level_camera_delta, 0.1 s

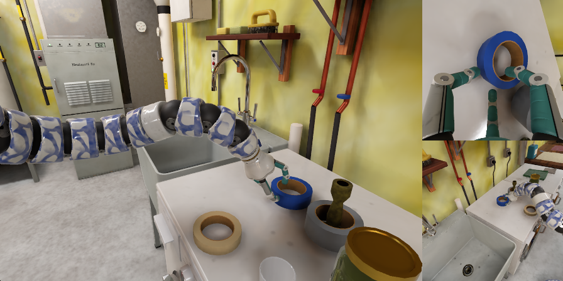R 190 416 594, 55 82 17, 65 -29 -70, 52, tips 0 -34 146, 29 17 146, -29 17 146. Camera 465, 0 40 92, 100 1 0

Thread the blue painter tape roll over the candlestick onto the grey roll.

R500518501500500500501t500500500i500500500m499500500
